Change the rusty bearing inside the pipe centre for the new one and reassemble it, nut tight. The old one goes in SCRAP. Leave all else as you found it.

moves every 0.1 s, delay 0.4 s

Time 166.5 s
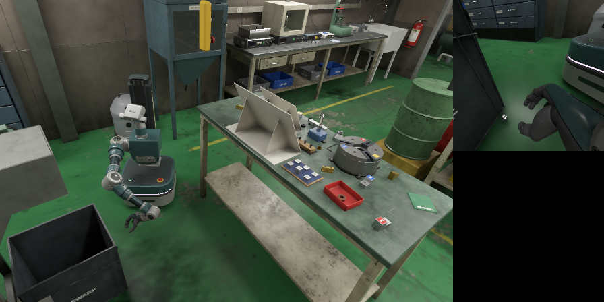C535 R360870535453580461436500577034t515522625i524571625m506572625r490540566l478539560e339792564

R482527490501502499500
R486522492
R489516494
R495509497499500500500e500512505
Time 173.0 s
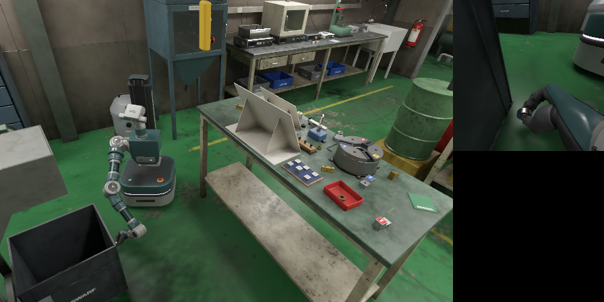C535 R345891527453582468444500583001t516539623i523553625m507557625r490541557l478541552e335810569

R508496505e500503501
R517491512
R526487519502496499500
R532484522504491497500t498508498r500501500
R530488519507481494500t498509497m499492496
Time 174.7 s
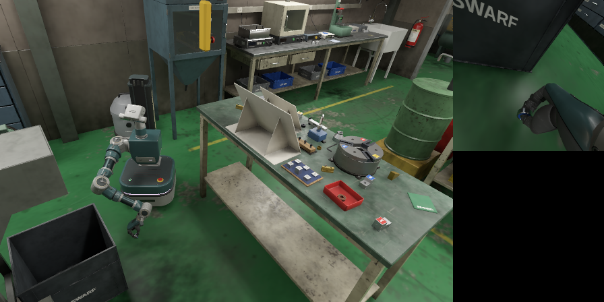C535 R374886540518598495405516473000t516539623i524552625m506557625r490543556l478542551e319795564

R506519501504487496500t498511496
R502521501502494499500t498507498i500496499m499492496
R500518500
R500515500t497506498
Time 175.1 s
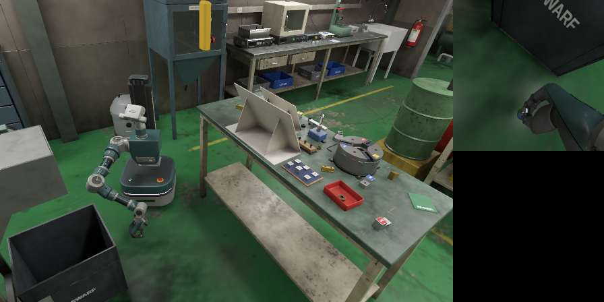C535 R380888541527593524433536436000t516539623i523552625m507557625r490543556l478542551e315794564

R500514500
R500510500i499497499
R500506501500500500500t500509498m499494497
R499506503t501512496i499496498m499494497
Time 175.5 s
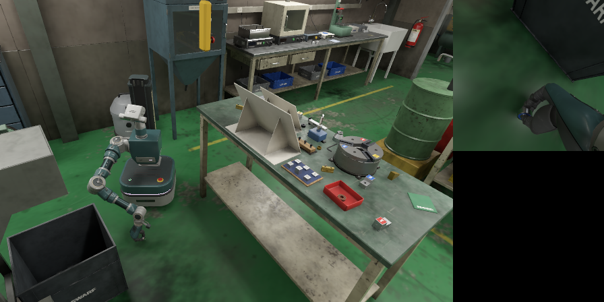C535 R381897542526592530439539432001t516539623i524553625m507557625r490543556l478542551e317799565

R499506503t502513496i499495498
Rt503514495m499493496
hold
Ri498495498
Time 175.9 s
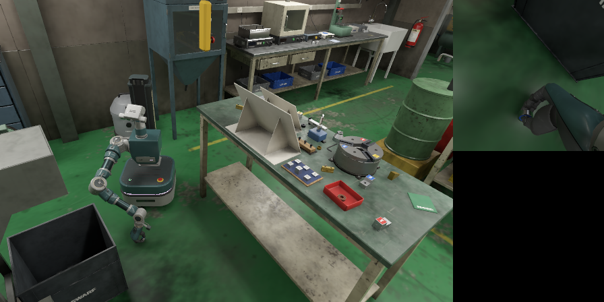C535 R381898541527592529439540431001t513538624i524552625m507555624r490543556l478542551e317800566

hold
Rt503512496m500494497
R499505502t501505499i500498499m500497499
R500503502t500499500i501500500m500501500
R500502501t500499500i501501500
R500501501t500498500i500502500m500502500
R500500501499500501500t500497500i500503500m500502500
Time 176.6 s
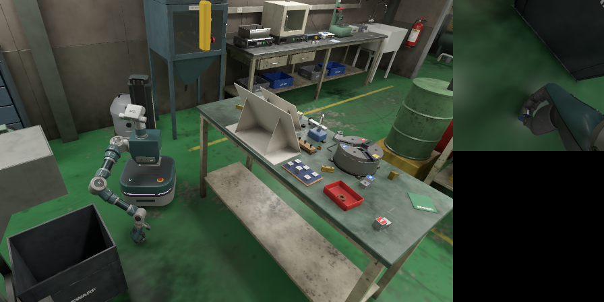C535 R382898541527592529439540431001t513538623i523552625m507555624r490543556l478542551e317800566

R500500501498500501500t500494501i500505500m500504500
R500500501497500502500t501486501i500514500m500510500r500500503l500500503
R500500500496500504500t502478501i500518500m500516501r500499504l501498505e506503500
R500500500495500505500t502475500i500519500m500517501r500498507l501497506e506506501
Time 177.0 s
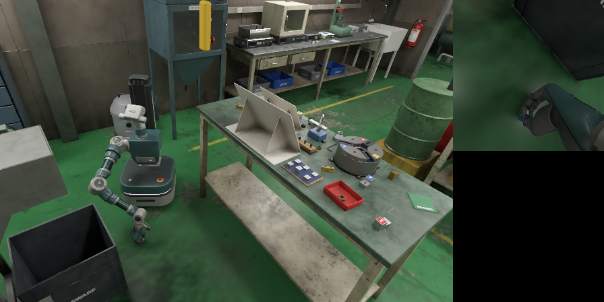C535 R381898541526592529439539431004t513537623i524554625m506557624r490543556l478542551e317800566

R500501500495500506500t501489500i500517501m500512501r500499504l500499503
R499502500494500506500t500499500i500516501m500510501r500500503l500500502e508506501
R498502499493500507500t500504500i500515501m500509501r500500502l500500502
R498503500493501507500i501514500m500508501l501499502
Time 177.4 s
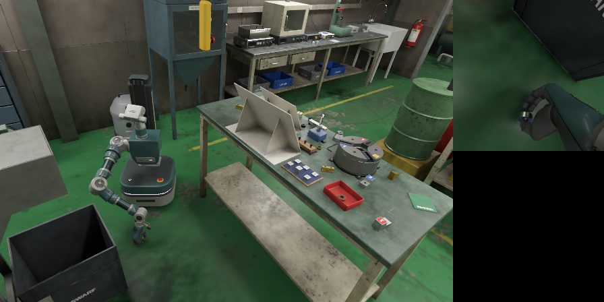C535 R382898541522595524437533429040t515515624i524569624m506571624r490542561l479540556e319801566

R498503500493501507500i501513500r500500502e509509502
R498503500493500507500r500499501
R499503500493500507500i500508501m500503501r500499501l500500501e508513504
R499502499494500506500i500504501
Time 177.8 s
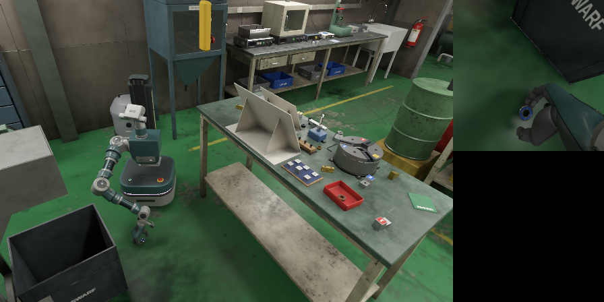C535 R381898541513598515435520427050t515514624i523578625m506580625r490541564l478539559e323802566

R499502500495500505500i500501501m500501501
R499501500496500504500i500498501m500500501
R499501500497500503500i500494500m500499500
Ri500493499m500499500
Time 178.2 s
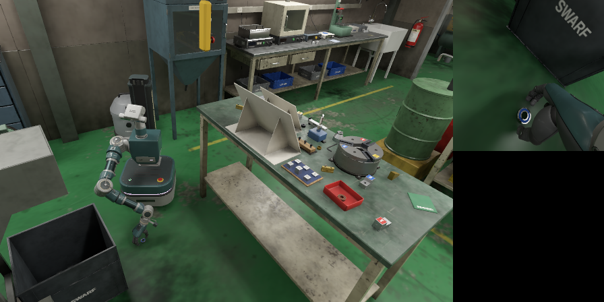C535 R381899540505600506434508426055t515514624i524586625m506582625r490540566l479539560e326806567

R500500500i500494499m500499500
Ri500497500m500499500
hold
Rm500498500
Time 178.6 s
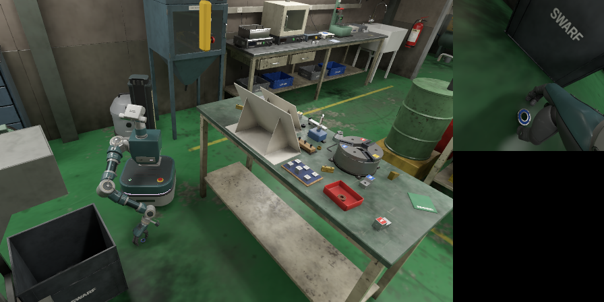C535 R380899540500600500434500425053t515514624i524583626m506581626r490540566l478539560e328806567

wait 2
R502501502
R504502503
R504503503
R503504502
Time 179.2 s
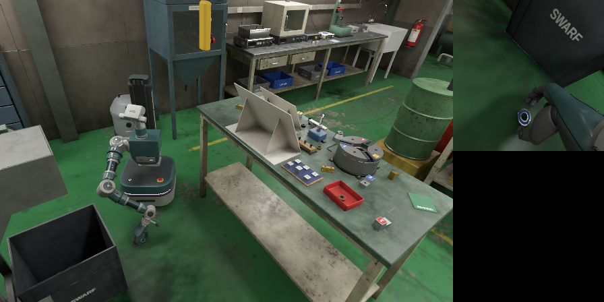C535 R380899540500600500434500425050t515514624i524579625m506579626r490540566l478539560e328806567

R502504502m501497500
R502504502m501496500
hold
hold
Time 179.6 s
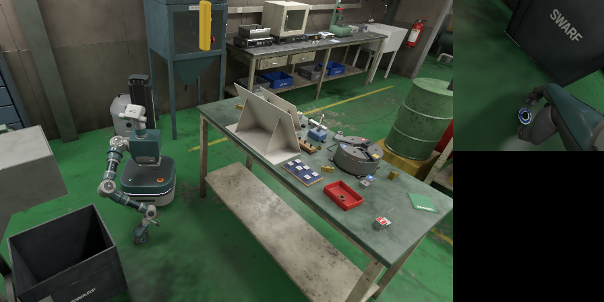C535 R381899540499600500433499425051t515514624i524579625m506581625r490540566l478539560e329807567

R503502502m501495500
R504500503t500501501
R504499502
Rm500497499
Rm499500500
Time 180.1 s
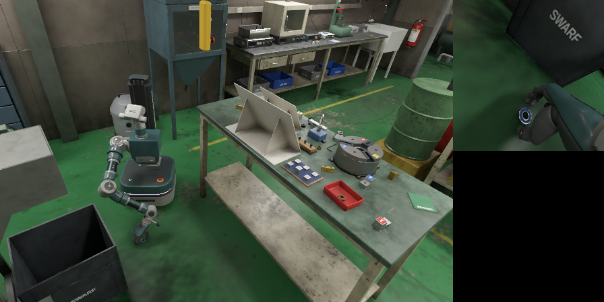C535 R381900541499600499433499426050t515514624i524579625m506580625r490540566l478539560e330807567

Rm499502500
hold
Rm500502500
R499500500
hold
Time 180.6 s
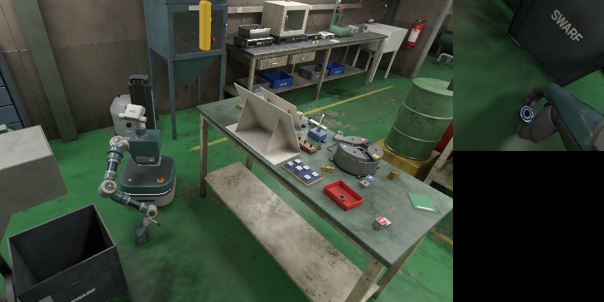C535 R382899541500600500434500425047t515515625i524579626m506576625r490540566l478539560e330807567

hold
hold
Rt500506499i500495500m500495500
hold
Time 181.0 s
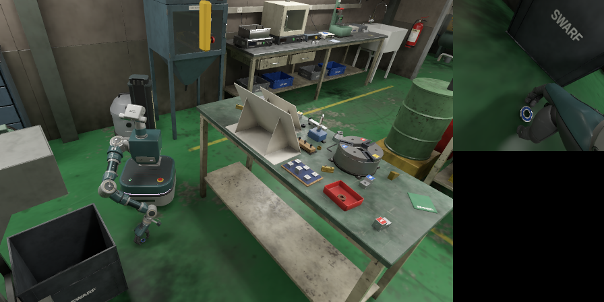C535 R382899541500600500434500425049t515515625i524579625m506579625r490540566l478539560e330807567

Rt500505500i500495500m500495500
Rt500503500i500495500m500495500
R500500500t500503500i500494500m500495500
Rt500504500i500494500m500495500
Ri500494500m500495500
Rt499499500i500494500m501500500
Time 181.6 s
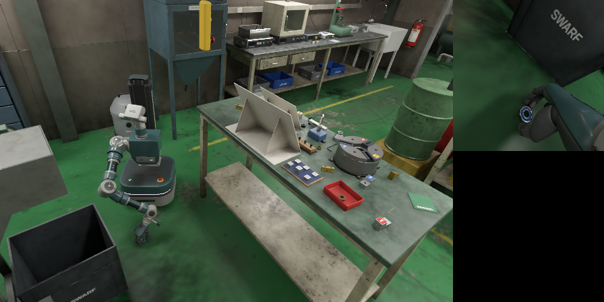C535 R382899541500600500434500425038t515521624i524574626m506573625r490540566l478539560e330807567

Rm500501500
Rt500508499i499496499m500496499l500500499
Rt502517497i499494498m499492498r500500497l501500497
Rt502521495i499491497m499491497
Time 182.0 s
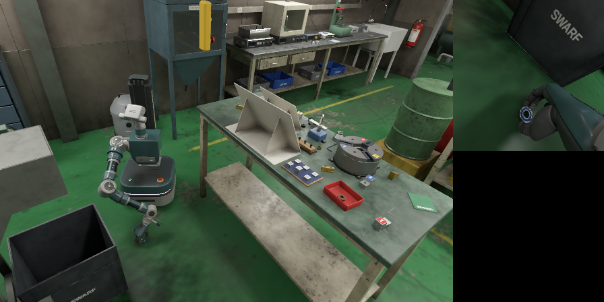C535 R382899541500600500434500425031t515523625i524568626m506568626r490540566l478539560e330807567

R500499500r500500497l501501497
R500496500t502517496m500491497r500500497l501500497
R500490500t501514497i498493498m500492498r500500497l500500498
R500484499r500500497l500500498
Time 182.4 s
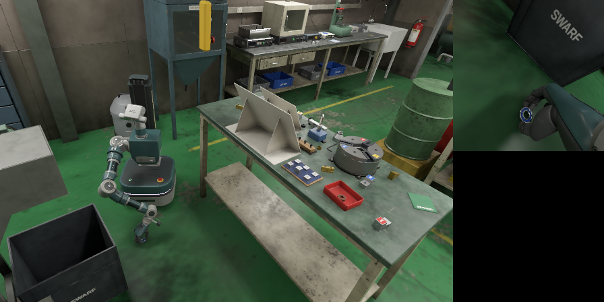C535 R382899541500600500434500425028t515525624i524567626m506568625r490540564l479539557e330807567

R500477499r500500497l500500498
R500471499l500501498
R500472500
R500477500r500501498l500501498
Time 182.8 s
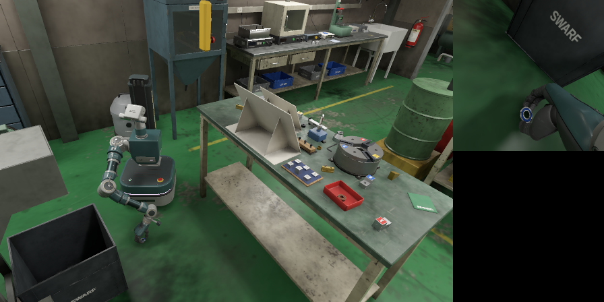C535 R382897541500600500434500425028t515524625i524566625m506567626r490540560l479539555e329805566

R500485500t502516496i499492498m500492497
R500493500t502518495i499491498m500491496r499501499l500501499
Rt502520494i499490497m500490496r499502499
hold
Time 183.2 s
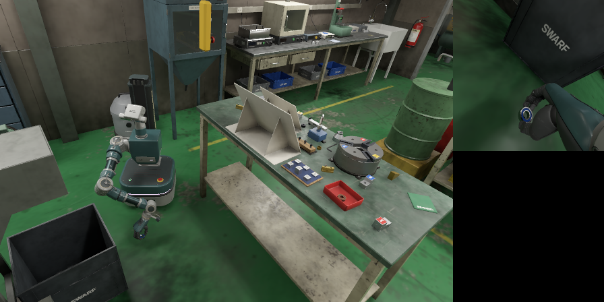C535 R382885541500600500434500425028t515524625i523567625m506567626r490540558l479541552e326798564

hold
Rr500501500
hold
hold
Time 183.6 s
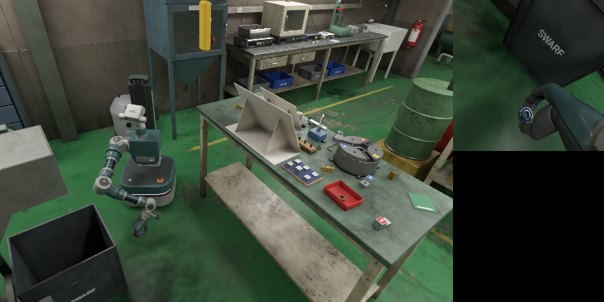C535 R382883541500600500434500425027t515525624i524566625m506567625r490542556l478541551e326797564

R494487500497503499500
R488473500494506497500
R481458500491509495500
R476449501489512494500t501514497i499493499m500493498
R473443501488513493500t501515496i499493498m500492497
R473442500487513493500t501517496i498491498m500491497e467467504
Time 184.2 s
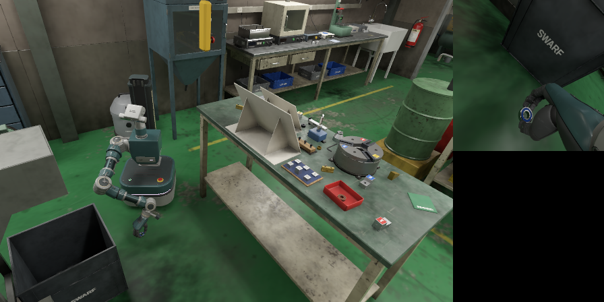C535 R380880541502600497432499427027t515525624i524566625m506567625r490543556l478542551e322794564

R473441500487514493500t501519495m500490496
R473441501487514493500t501520494i498490497
R472442501487514493500e484437510
R473442500487514494500e488427513
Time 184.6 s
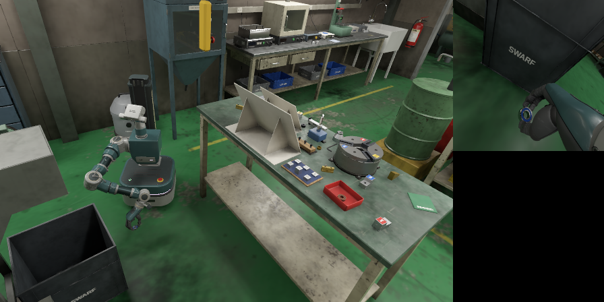C535 R370858540510598480420496440028t515524624i524566626m506567625r490543556l478542551e308782564

R474442500488513494500e485438520
R476449501490512494500e484452522
R481459501491510495500e487465519
R488471500494507497500t502518496i499492498m500491497
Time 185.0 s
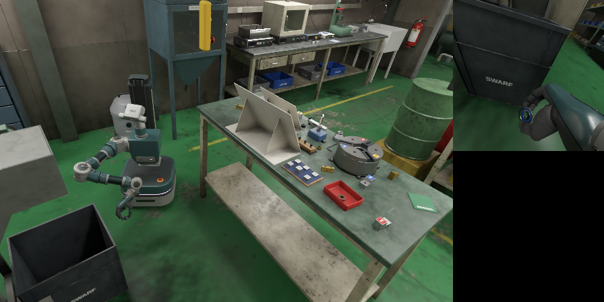C535 R357829539515589457408496461027t515524624i524566625m506567625r490543556l478542551e299759568

R494485500497504499500t502520495i499491498m500490497
Rt502517496i499492498m500491497
Rt502514496i499493498m500492497
Rt502514497
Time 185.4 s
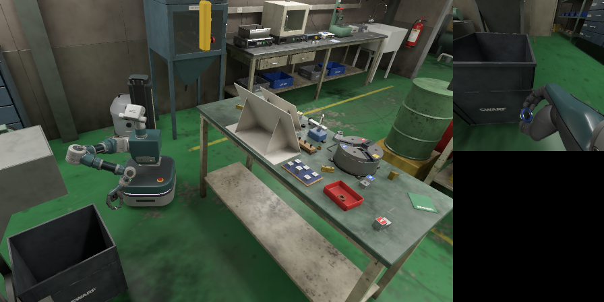C535 R349813539515582445404500473027t515524624i524566625m506567625r490543556l478542551e292744576

R500500500
hold
R500499500
R500496501
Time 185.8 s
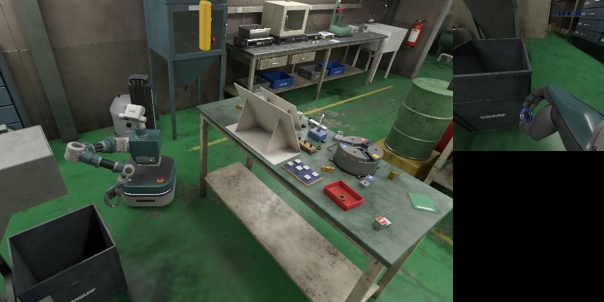C535 R349810539514581443403500476028t515524624i524566626m506567625r490543556l478542551e292744576

R501493501e499493500
R501489501e500489499
R501486500e500486499
R500484500e499484500
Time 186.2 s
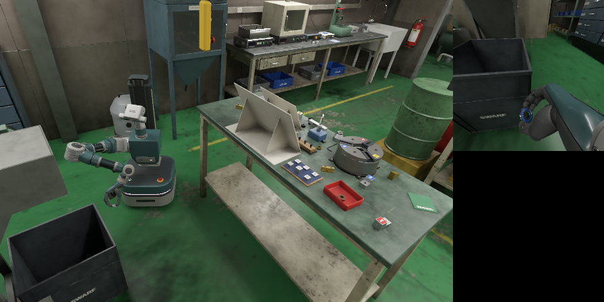C535 R348810539514581443403500476028t515524624i524566625m506567625r490543556l478542551e292744576

R500480500e499481501
R500476501e498479501
R501474501e498477501
R501474500e499477501
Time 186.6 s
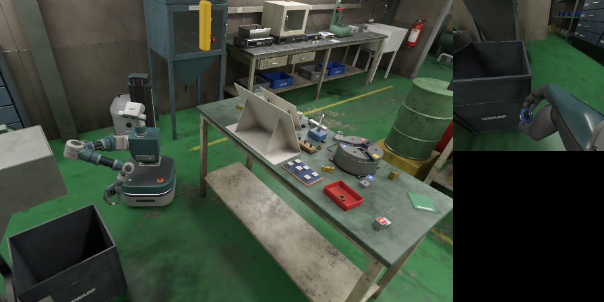C535 R349804539514581443403500476028t515524624i524566625m506567625r490543556l478542551e292738576

R501477500e499479501
R500481500e499482500
R500482501e499482500
R500482501e499481500
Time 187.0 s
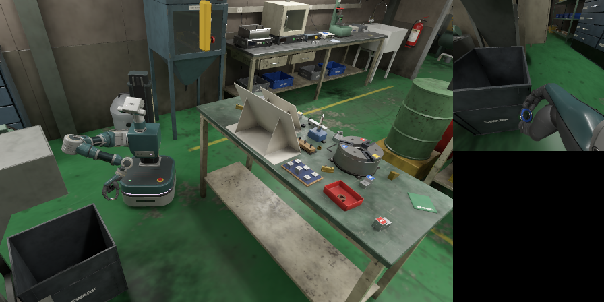C535 R349792539514581443403500475028t515524624i524566625m506567625r490543556l478542551e292728577

R501480501e499481500
R501479500e499481500
R500480500e499481500
R500479500e499480500
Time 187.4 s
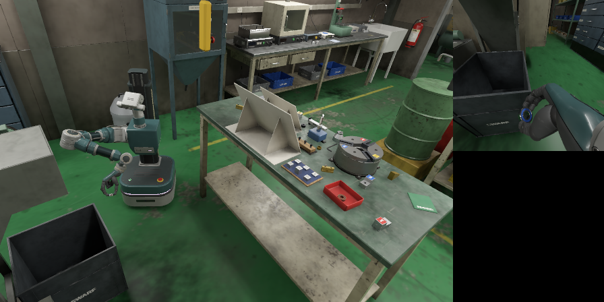C535 R348785539514581443403500476028t515524624i524566625m506567625r490543556l478542551e291720577

R501479501e499480500
R501480501e499480500
R501480501e499481500
R500480500e499481500
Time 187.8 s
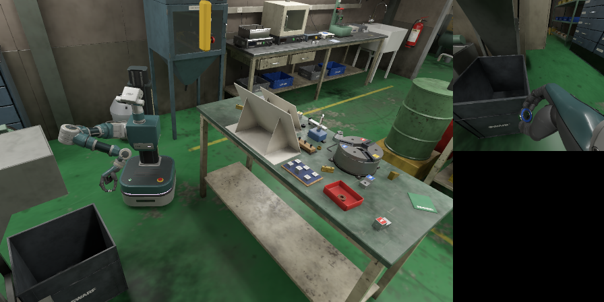C535 R348777539514581443403500475028t515524624i524566625m506567625r490543556l478542551e291711577

R500480500e499480500
R501479501e499480500
R501479501e499480500
R501479501e499480500
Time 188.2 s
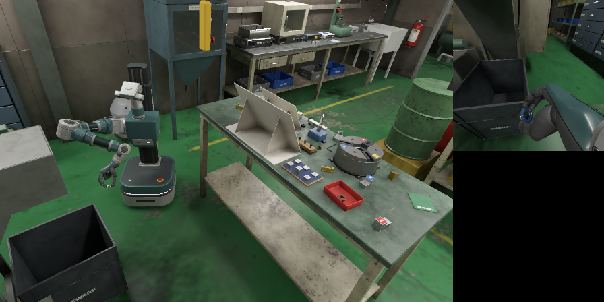C535 R348768539514581443403500475028t515524624i524566625m506567625r490543556l478542551e291703577

R500480500e499480500
R500480501e499480500
R501478501e499479500
R501478501e499479500
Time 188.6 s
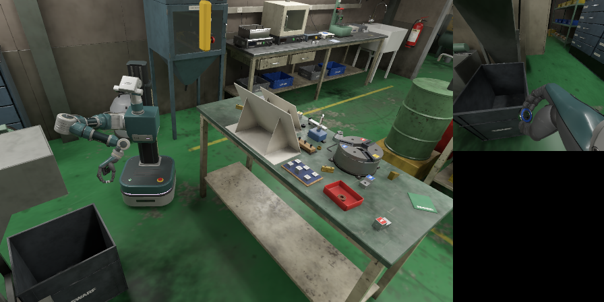C535 R348760539514581443403500475028t515524624i524566625m506567625r490543556l478542551e292694577

R501479500e499480500
R500480500e499481500
R501479501e499480500
R501478501e499479501
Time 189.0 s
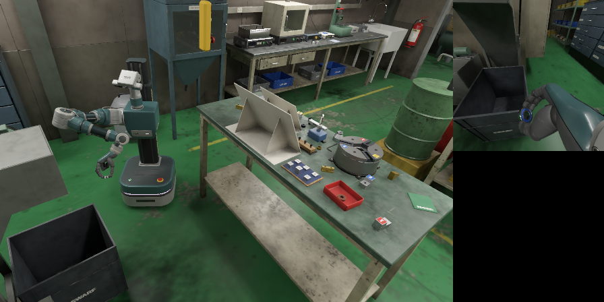C535 R348751539514581443403500476028t515524624i524566625m506567625r490543556l478542551e292685577

R501481501e499481500
R500481501e499482500
R500480501e499481500
R501479500e499480500
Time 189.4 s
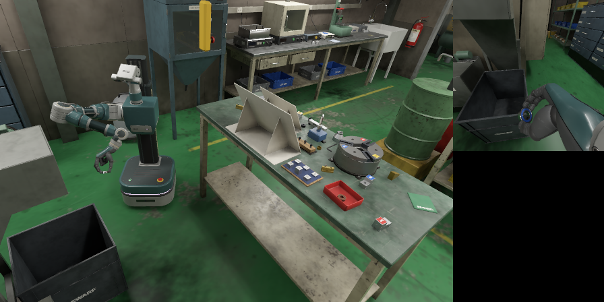C535 R348741539514581443403500475028t515524624i524566625m506567625r490543556l478542551e292677577

R501478500e499480500
R501478501e499480500
R501479501e499480500
R501480501e499480500
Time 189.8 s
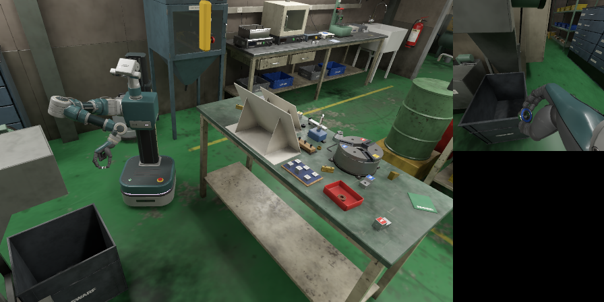C535 R348733539514581443403500475028t515524624i524566625m506567625r490543556l478542551e292668577

R501479501e499480500
R501479501e499479500
R500480501e499480500
R500483501e500482499
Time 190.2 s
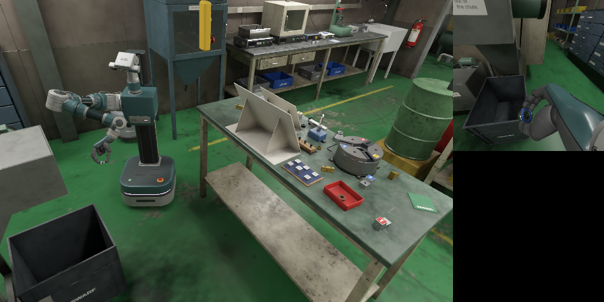C535 R348725539514581443403500476028t515524624i524566625m506567625r490543556l478542551e292660577

R501487501e500485498
R501491501e500490499
R501494501e499495500
Re499497501
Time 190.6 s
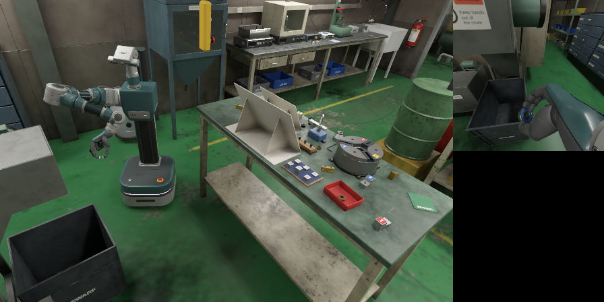C535 R348717539514581443403500476028t515524624i524566625m506567625r490543556l478542551e292651577

hold
hold
hold
R501498500
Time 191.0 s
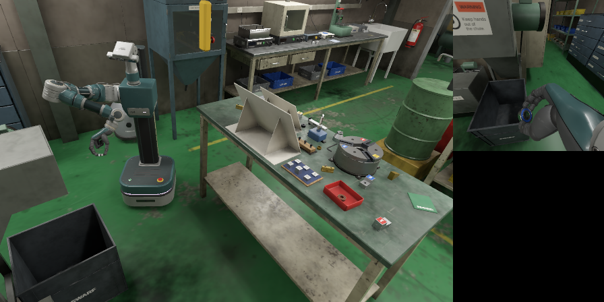C535 R348715539514581443403500476028t515524624i524566625m506567625r490543556l478542551e292648576

R501495500e498498500
R501492501e498494500
R500489501e499490500
R500486501e499486500
R501482501e499483500
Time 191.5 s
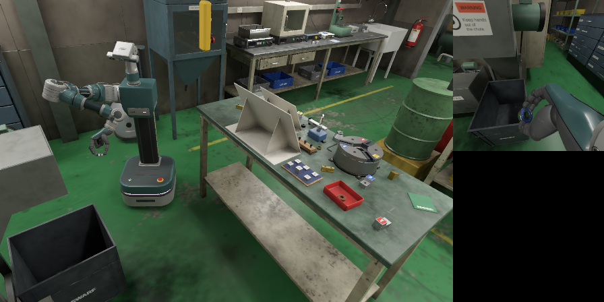C535 R348714539514581443403500475028t515524624i524566625m506567625r490543556l478542551e292647576

R501479501e499480501
R501476501e498479502
R501475501e498479502
R501477501e498480501
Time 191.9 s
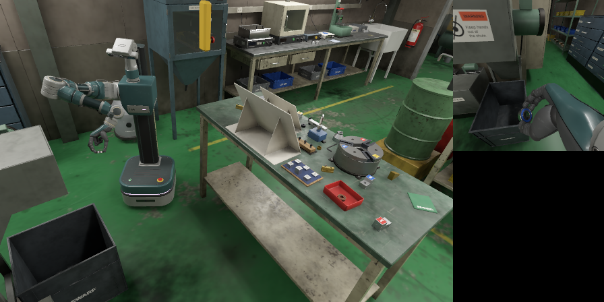C535 R348708539514581443403500476028t515524624i524566625m506567625r490543556l478542551e292642576

R501478501e498480501
R501481501e499482500
R501481501e499482500
R501481501e499482500
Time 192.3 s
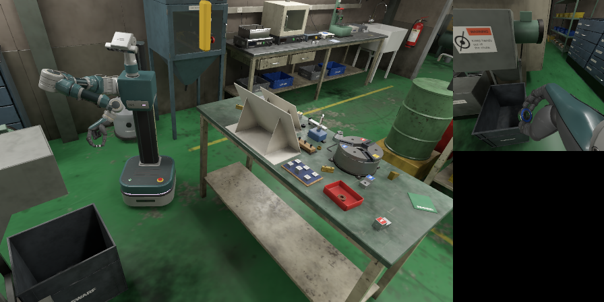C535 R348698539514581443403500475028t515524624i524566625m506567625r490543556l478542551e292633577

R501481501e499482500
R501480501e499481500
R501480501e499480500
R501478501e498479501
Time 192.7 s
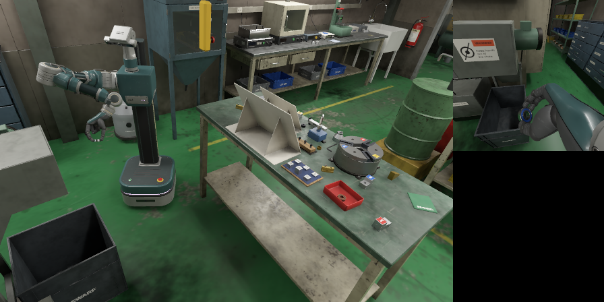C535 R348690539514581443403500476028t515524624i524566625m506567625r490543556l478542551e292624577

R501481501e499481500
R501479501e498481500
R501479501e498480500
R501479501e499480500
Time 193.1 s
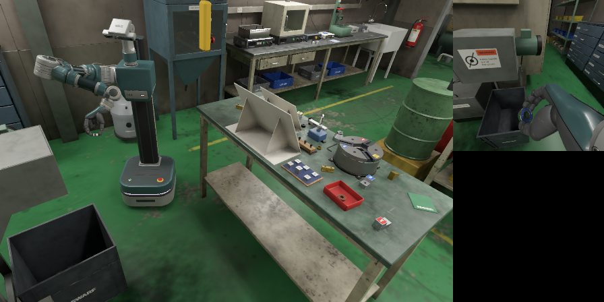C535 R348682539514581443403500475028t515524624i524566625m506567625r490543556l478542551e292616577

R501480501e499480500
R501480501e499480500
R501479501e498480500
R501477501e498479501
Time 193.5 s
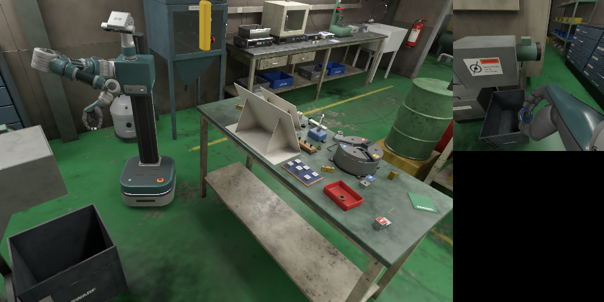C535 R348673539514581443403500475028t515524624i524566625m506567625r490543556l478542551e292607577

R501478501e498479501
R501479501e498480501
R501481501e499482500
R501481501e499482500
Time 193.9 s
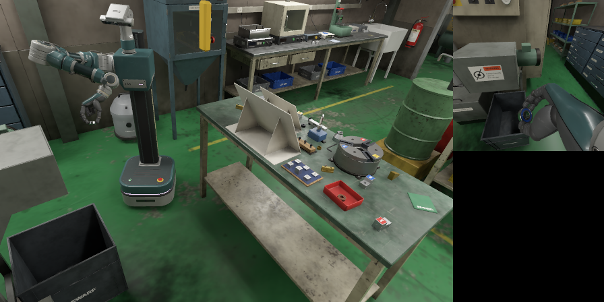C535 R348663539514581443403500475028t515524624i524566625m506567625r490543556l478542551e292599577

R501481501e499481500
R501480501e499481500
R501480501e498481500
R501479501e498480501
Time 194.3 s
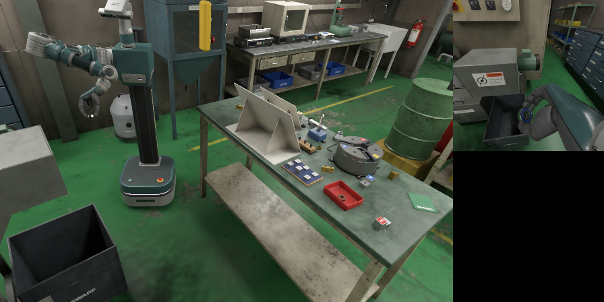C535 R348656539514581443403500476028t515524624i524566625m506567625r490543556l478542551e292590577

R501480501e498481501
R501481501e498482500
R501480501e498481500
R501479501e499480500
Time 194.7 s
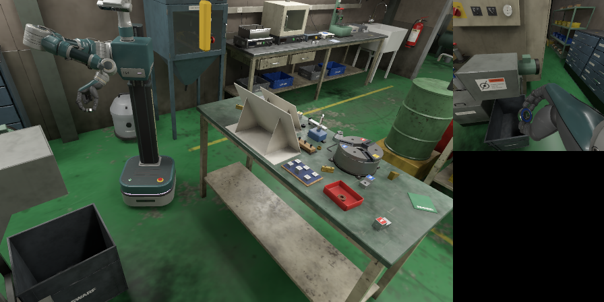C535 R348648539514581443403500475028t515524624i524566625m506567625r490543556l478542551e292582577

R501478501e499479501
R501479501t501516496e499480501
R501481501e499482500
R501481502e499482500
